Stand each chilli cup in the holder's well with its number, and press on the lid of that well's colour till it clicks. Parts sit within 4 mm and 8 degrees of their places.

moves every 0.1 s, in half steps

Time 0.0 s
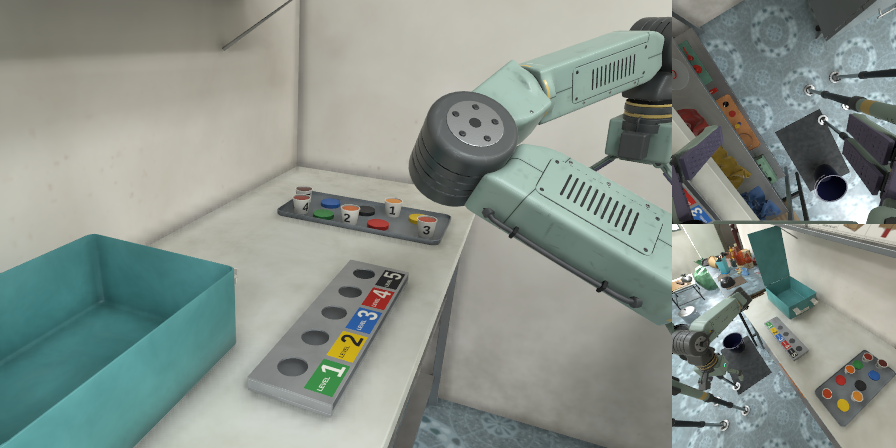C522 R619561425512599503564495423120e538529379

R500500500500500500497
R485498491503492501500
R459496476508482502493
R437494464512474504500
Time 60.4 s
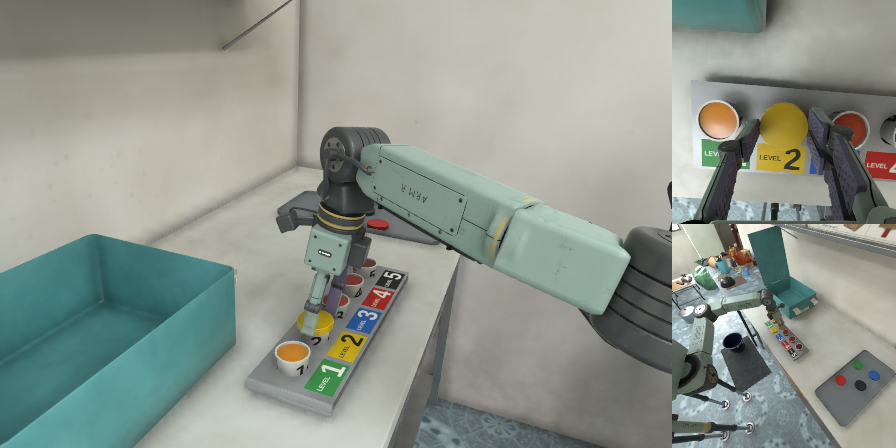C522 R502597405483598506531499595052e572546334

R500508500
hold
hold
R500504500499500498506
hold
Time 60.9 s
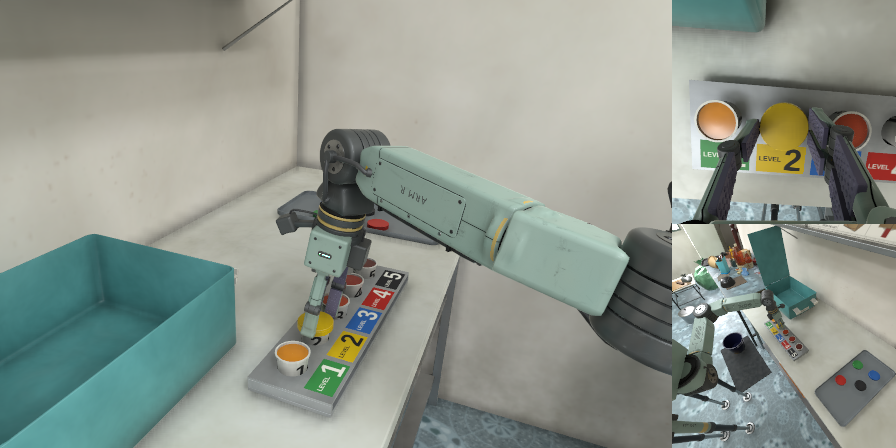C522 R502598405484598506531500595053e572546334

hold
hold
R499494498498500497500
R496484500496500490500
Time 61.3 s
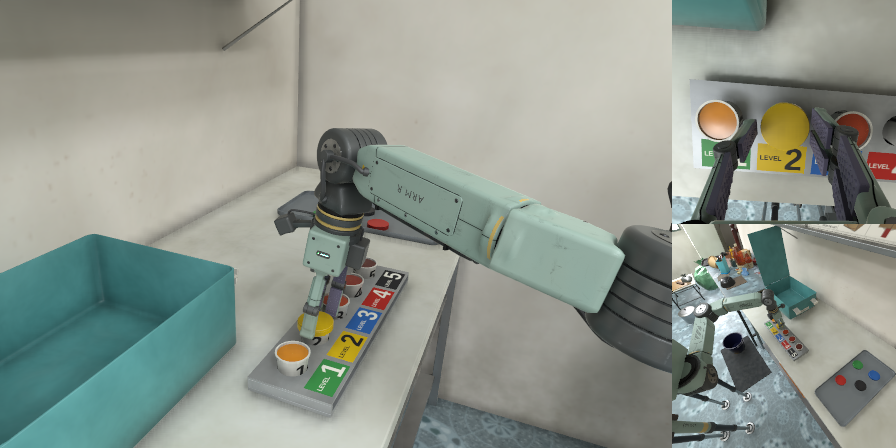C522 R501597404486599504531500595059e571546335

R497480502494500483500
R498486501492500476500
R500494500494500480500
hold
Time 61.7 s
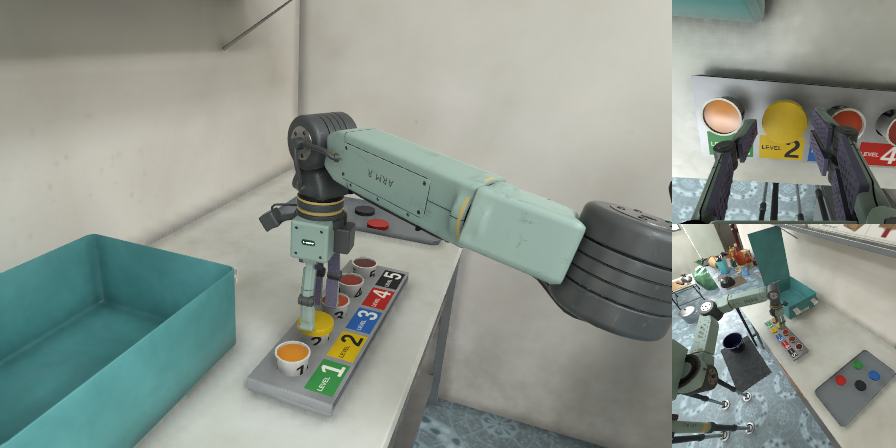C522 R501595405500600500531500595059e566543342

R500498500499500498500
hold
R500500500500500500481
hold
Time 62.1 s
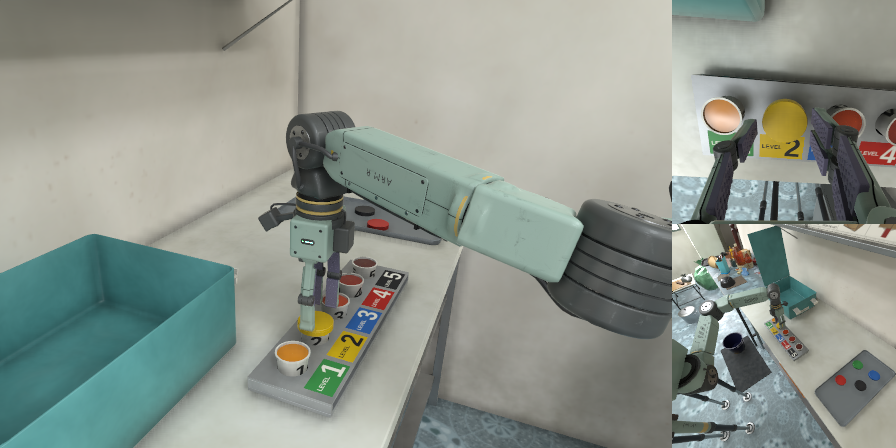C522 R501595404500600500531500595057e566543342

hold
hold
hold
hold
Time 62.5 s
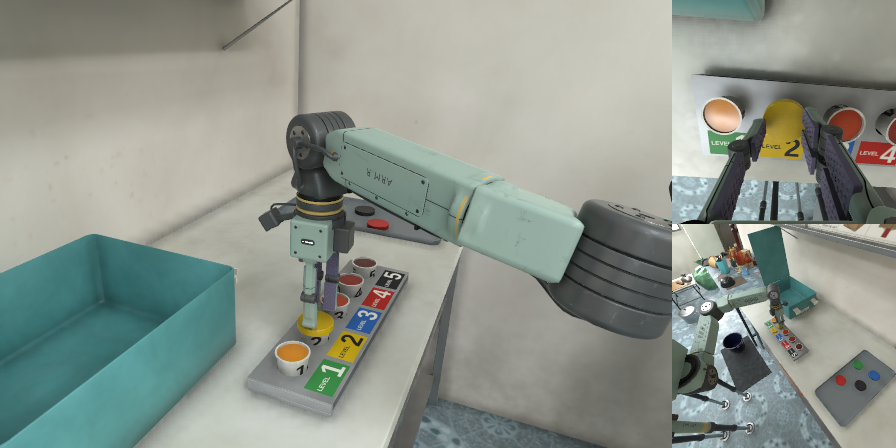C522 R501595404500600500531500595040e566543342

R500504500
R501512502
R500520500
R500522500
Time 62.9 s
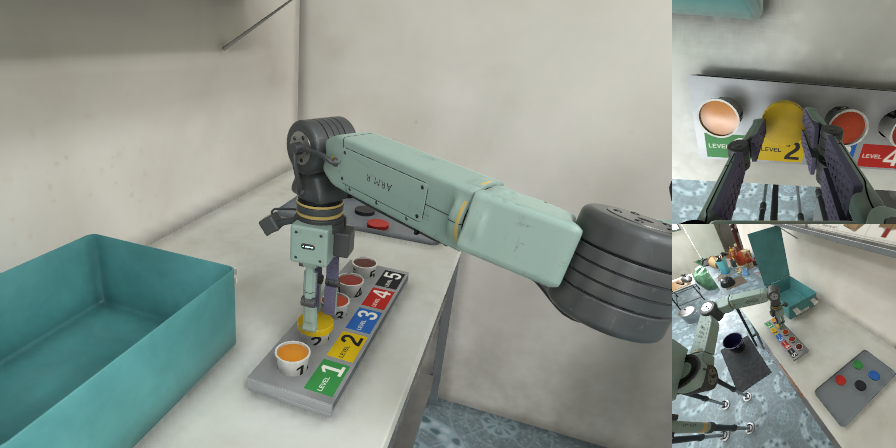C522 R501596405500600500531500595040e565544342

R500524500
R500530500
R500532500
hold
hold
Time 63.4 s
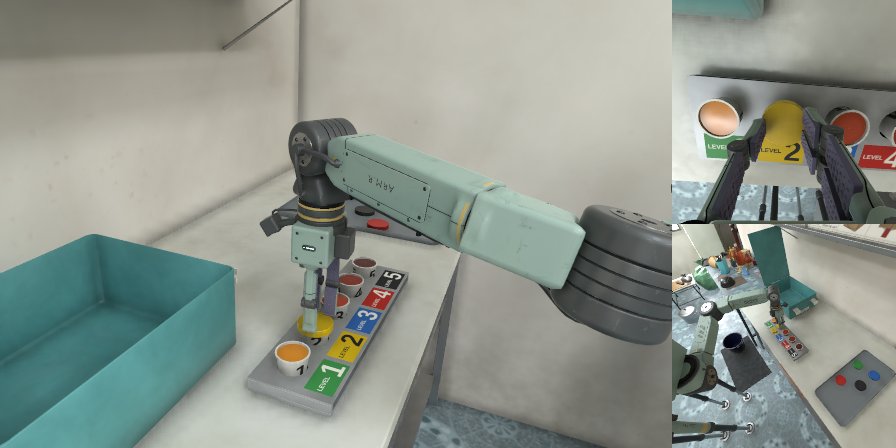C522 R501597405499600501531500595040e566545342

R500502500
R501474506
R515452531498494501500
R532444558499488503503
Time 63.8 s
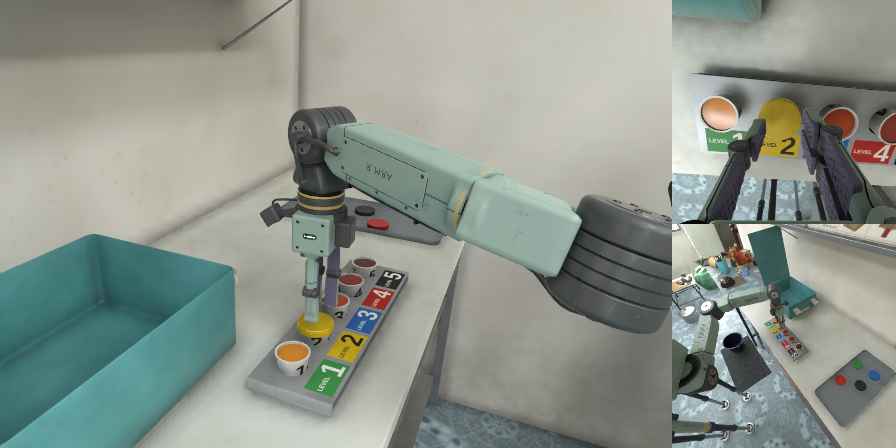C522 R501593406500600500530500595039e565541343

R542468578500486500500
R546490589500484500505
R550500594499482503500
R550500591499482503500
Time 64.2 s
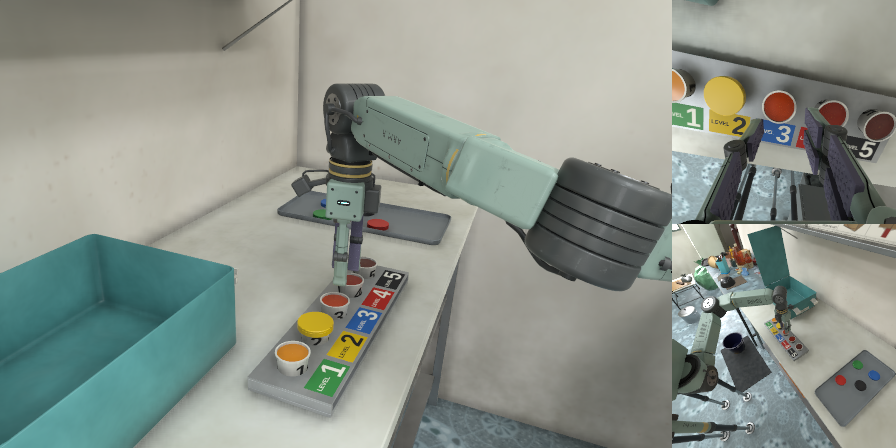C522 R512588426498600499517501599045e562536351

R551500593501482502500
R550500594500482500503e475490554
R548500592500482500500
R550500594501482502500
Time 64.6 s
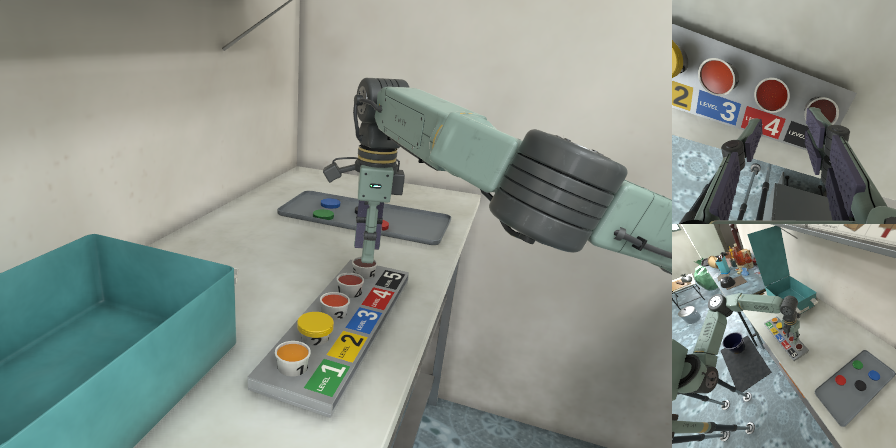C522 R522587444498600499505502600048e556533363

R551500593501482502500
R551500593501482502503
R547500591501484502500e481494575
R547500591501484502500e476518579
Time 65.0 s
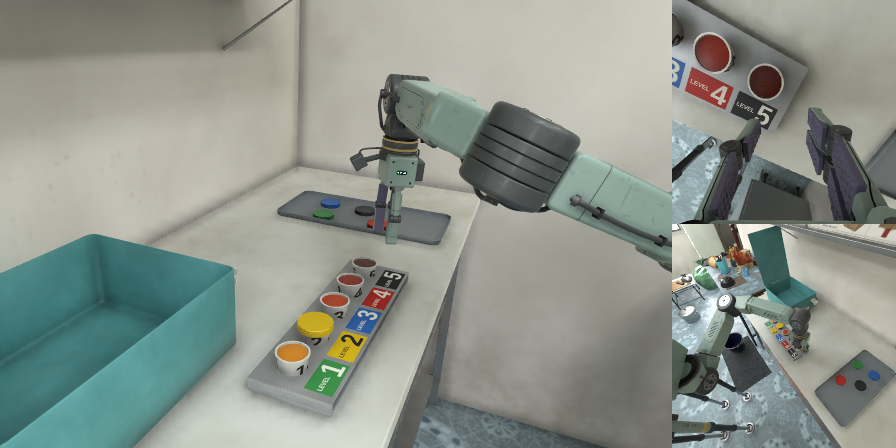C522 R533587464496600498491502600051e552530379

R550500594501482502500e479520587
R548500592501482502504
R550500591501482502500
R551500593501482502500
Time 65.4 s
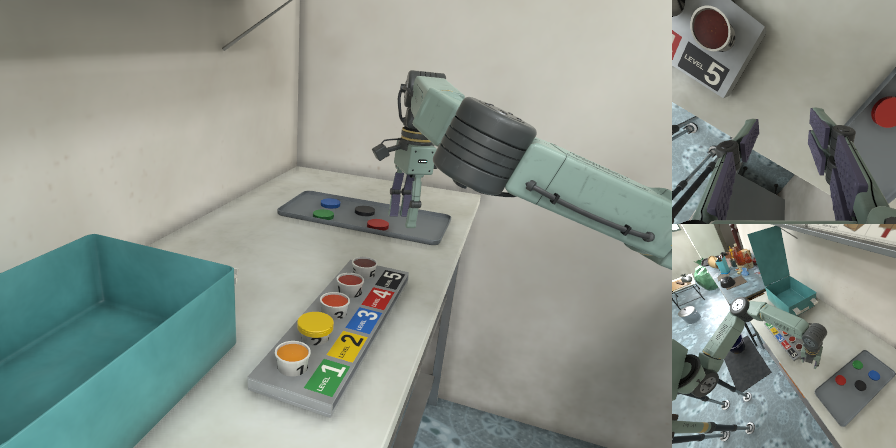C522 R544587485495600498478501598055e550531399

R548500592501482502500
R548500592501482502503
R550500594501482502500
R550500594501484502500
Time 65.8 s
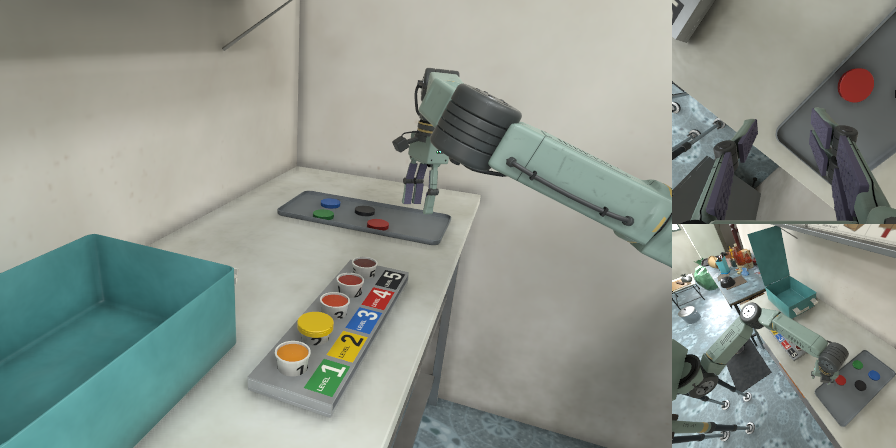C522 R556587508495600496463501593058e553530420

R549500590501484502500
R550500591501482502503
R551500593499482503500
R548504588500484504500
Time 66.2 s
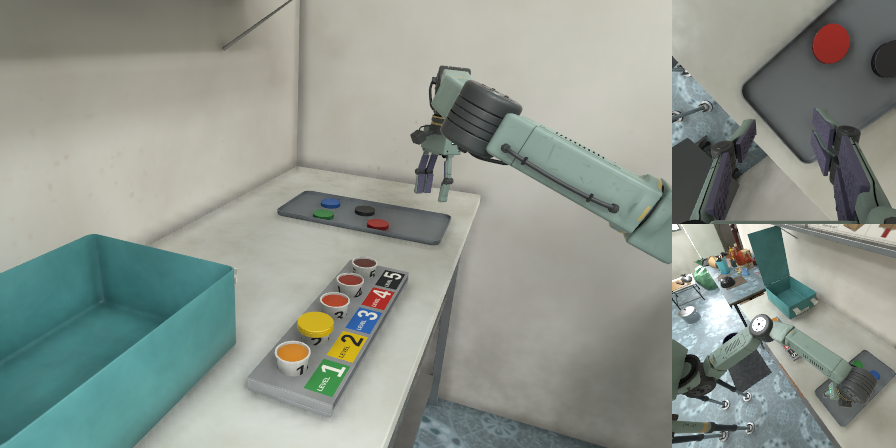C522 R567587528494600495451502587061e562531441

R537514571502488503500
R523520547503490501500
R510514524
hold
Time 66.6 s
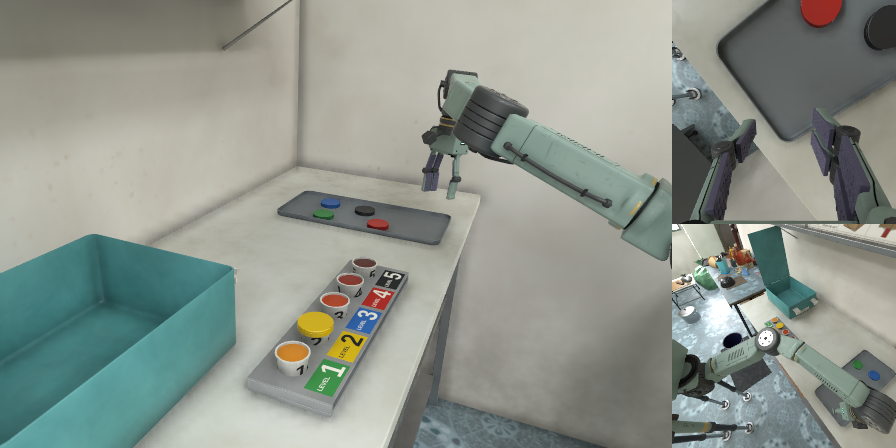C522 R573590539493600495444501583061e569533453

R500500500
hold
B501500501
B508500505
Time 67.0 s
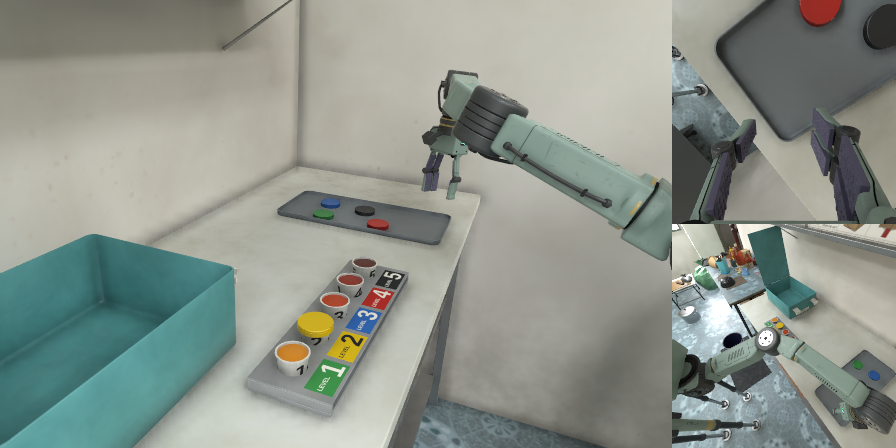C522 R572590539493600495444500583061e568533453

B521499514
B536498524
B547498531
B554498536
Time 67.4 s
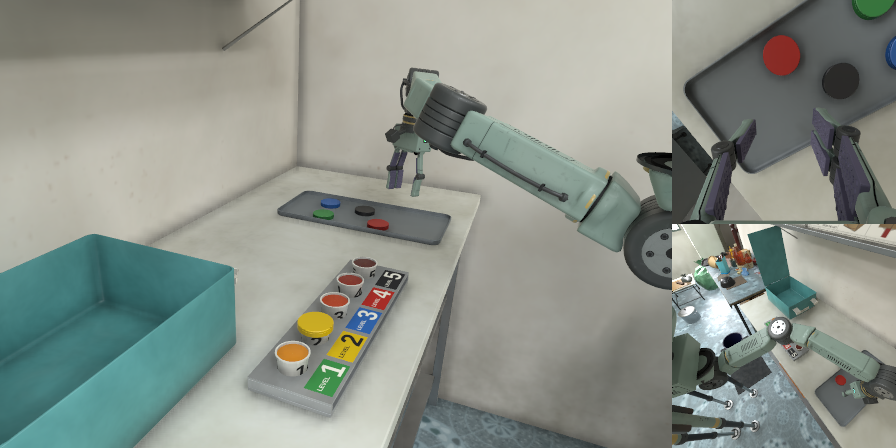C522 R546590542493600495438500579061e552533455

B558498538
B557498537
B551498533
B539499527
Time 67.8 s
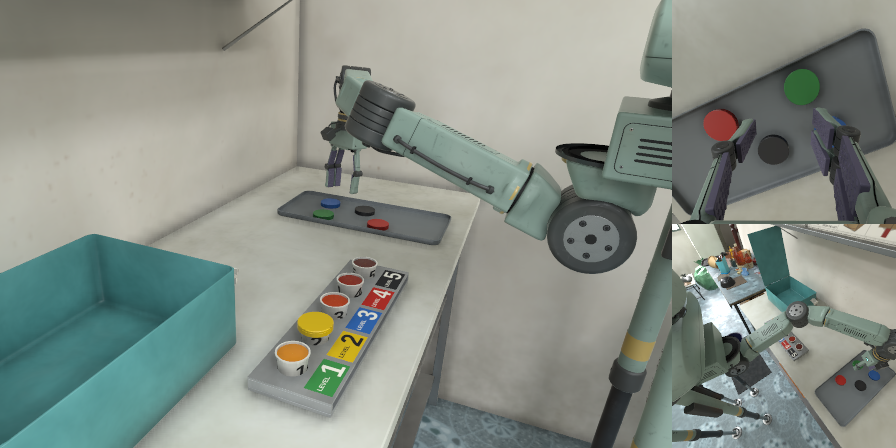C522 R509591543495600494430500571061e524534456

B526499519
B512499508
hold
hold
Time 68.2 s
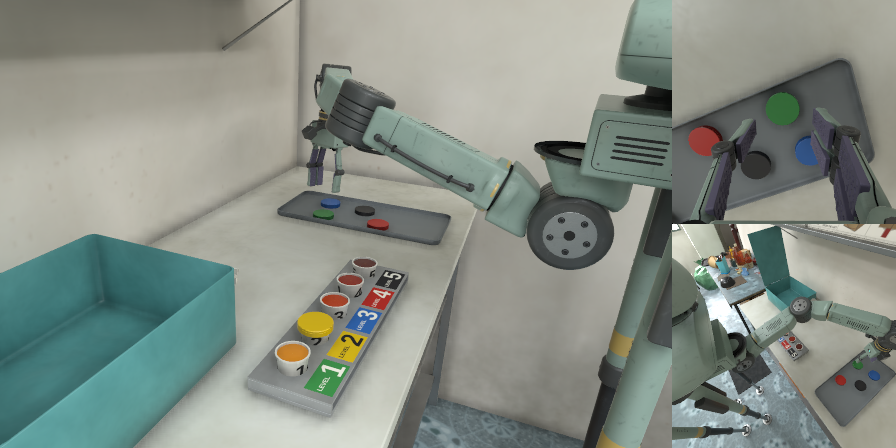C522 R502591542495600494428500570061e516534456

hold
hold
hold
hold
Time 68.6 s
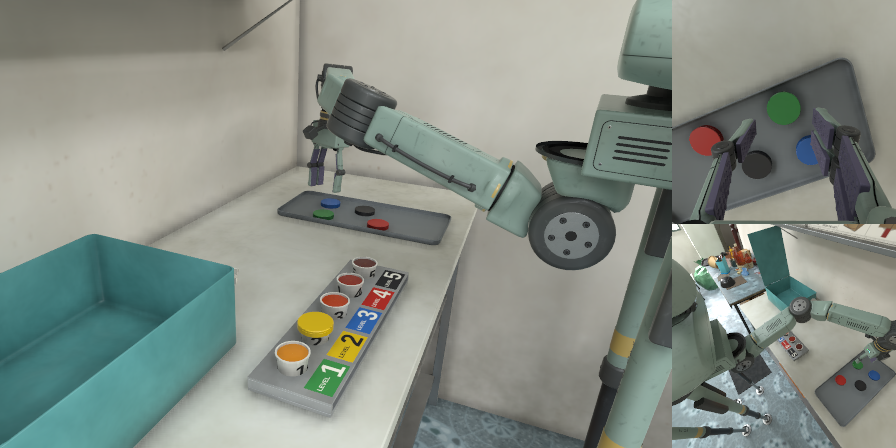C522 R502590542494600494428500570061e516533456

R499522498496500505500
R498544497493500507500
R497552495491500508500
R497544495493500507500
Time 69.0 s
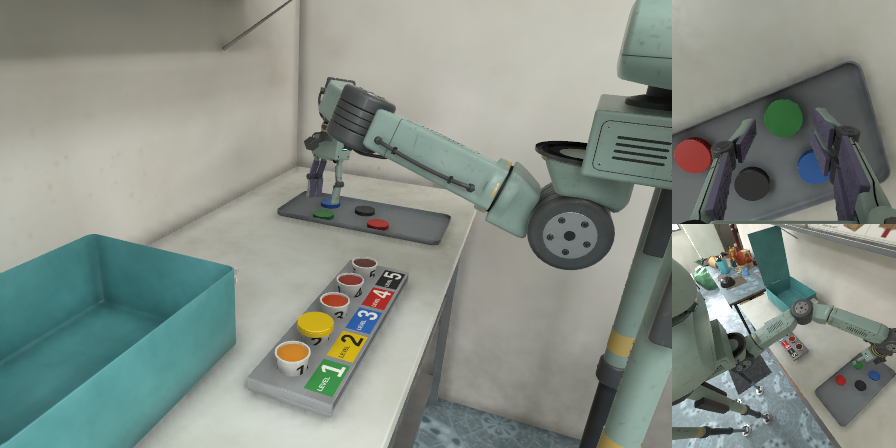C522 R502598541490599489428500570061e516536458

R499526498496498505500
hold
R500500500
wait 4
R503500501
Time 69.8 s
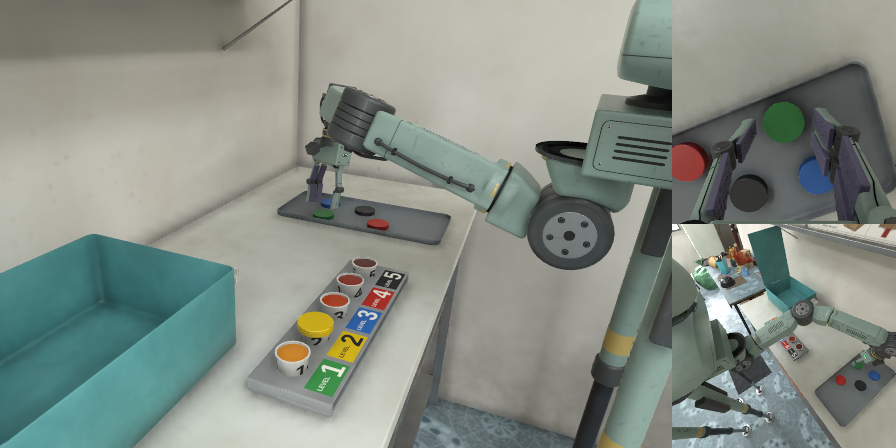C522 R501601541488599488428500569061e516537459

hold
hold
hold
R500518500
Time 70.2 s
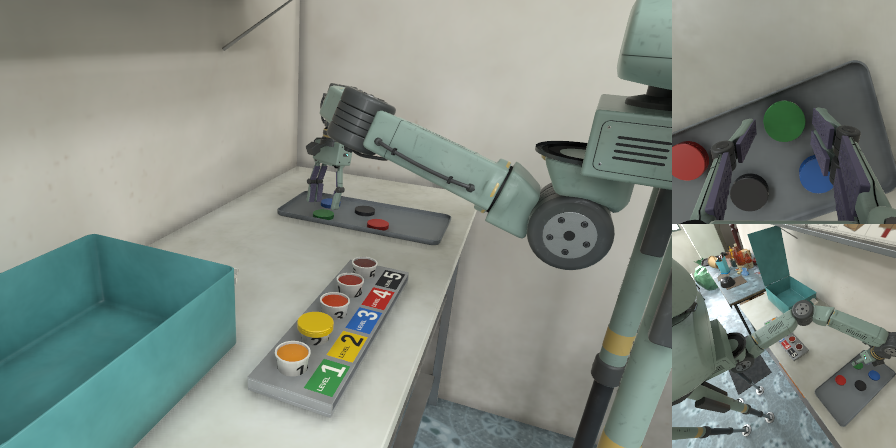C522 R502602541488599488428500569061e516537459

R497532499
R497530499500502500500
R500520500
R502510499
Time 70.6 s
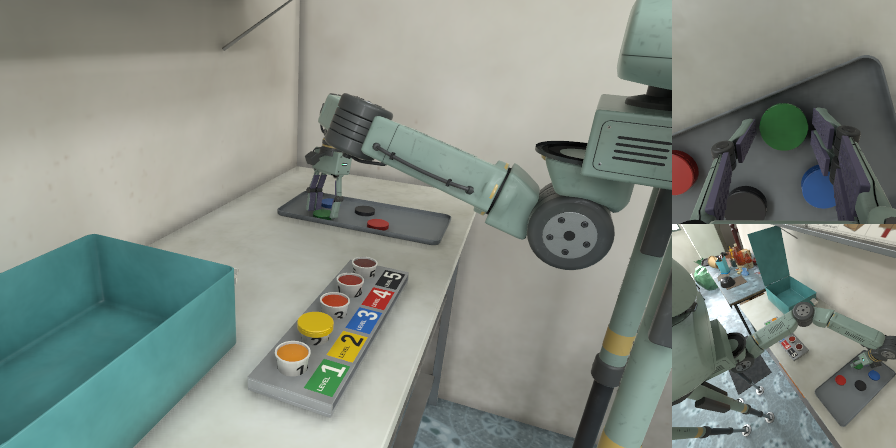C522 R502607541488599488428500570061e515540459

R500504500
hold
R500500500500500500490
hold
hold
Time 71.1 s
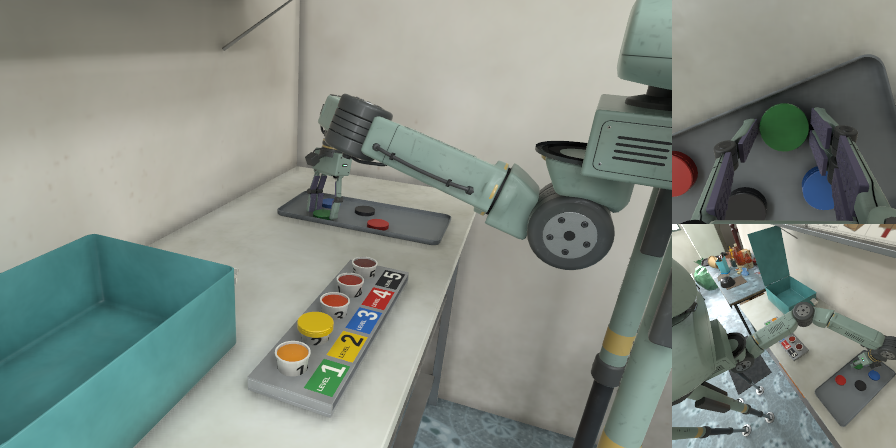C522 R502608541488599488428500570054e515540459

hold
hold
hold
R500468500
R501436497
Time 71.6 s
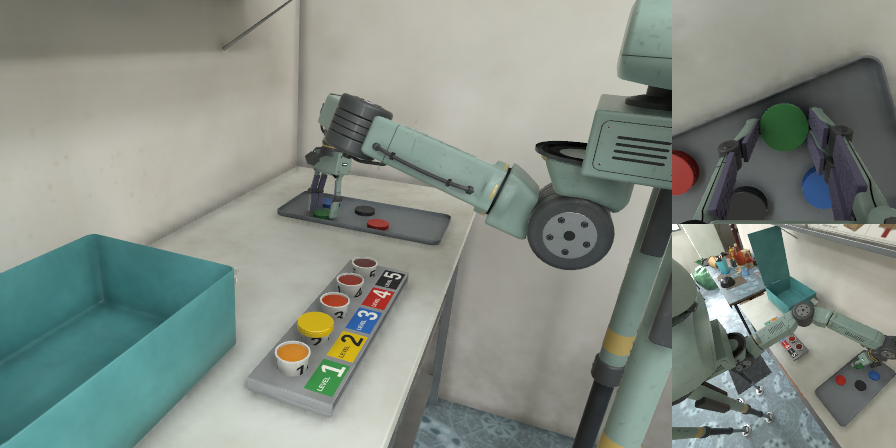C522 R502605541488599488428500570052e516539459

R499420479
R497428457
R497454427
R496484403
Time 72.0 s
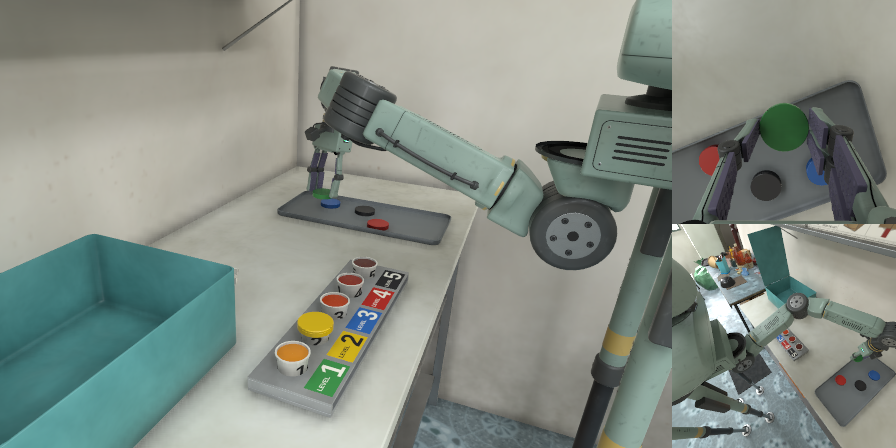C522 R501591535488599488428499570052e514529449

R494500393499502498500e467494395
R494502388e469510390
R495502390499502498500e480506392
R495502390e492496394
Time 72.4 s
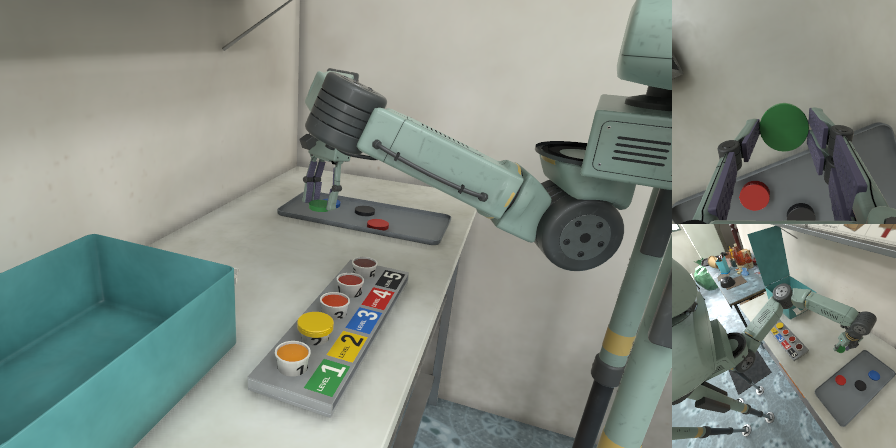C522 R500591508487599488429499571052e508529425

R495500390e501490393
R494500393497502499500e506496397
R495502390497502499500e514496394
R494502388e522498392
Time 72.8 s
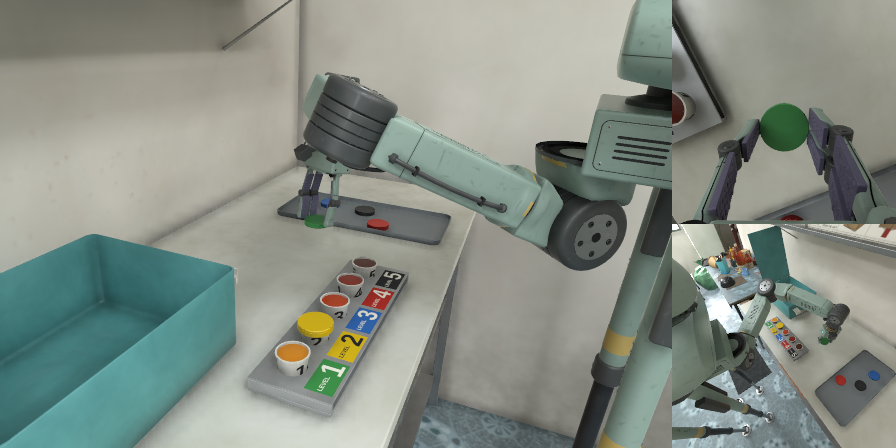C522 R499591484487598488430499572052e510527401

R493500391499502498500
R494500393
R495500390
R495502390
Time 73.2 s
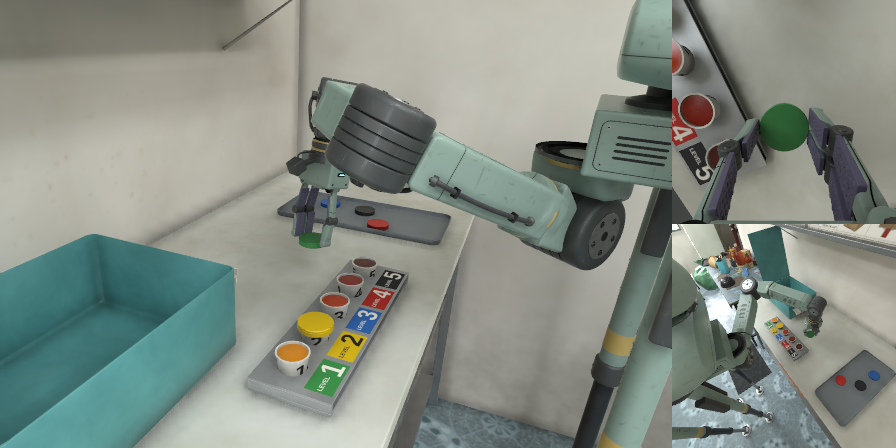C522 R498590460487598489431499572052e518527377

R494502393499502498500
R493500391e559520406
R494500393e562524414
R495500390498502501500
